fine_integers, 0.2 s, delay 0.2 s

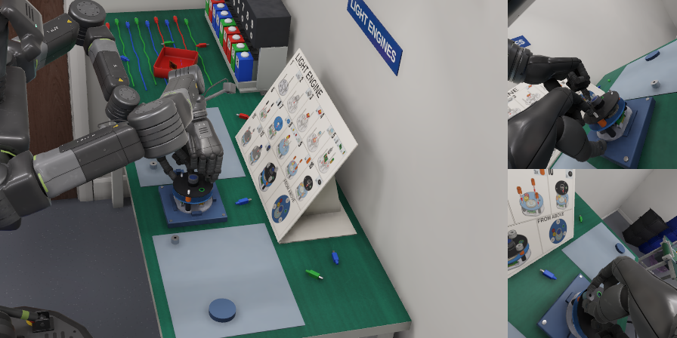R 519 -21 87, 1 -3 -100, 22 -98 3, 5, tips 14 33 124, 16 61 125, 7 45 62, -10 42 56, -22 42 51. L 463 24 61, 36 -40 -84, -57 62 -54, 28, tips 15 -17 125, 15 -77 125, 6 -44 75, -10 -40 66, -21 -39 60. Base. Camera 164 -1469 1246, 24 76 -60, 97 -25 8
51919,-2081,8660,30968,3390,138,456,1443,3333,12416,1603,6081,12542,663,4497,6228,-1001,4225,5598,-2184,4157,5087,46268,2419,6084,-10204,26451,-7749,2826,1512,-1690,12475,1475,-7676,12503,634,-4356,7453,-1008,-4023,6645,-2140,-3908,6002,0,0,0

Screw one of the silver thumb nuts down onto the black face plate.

51833,-2163,8514,30243,-7467,179,44,1625,4383,12120,1715,5069,12212,659,4487,6286,-1013,4245,5581,-2128,4112,5118,46300,2419,5773,-10252,26511,-7629,2536,1523,-1700,12476,1556,-7158,12533,633,-4357,7464,-1015,-4026,6650,-2119,-3907,6011,-2,-7,1
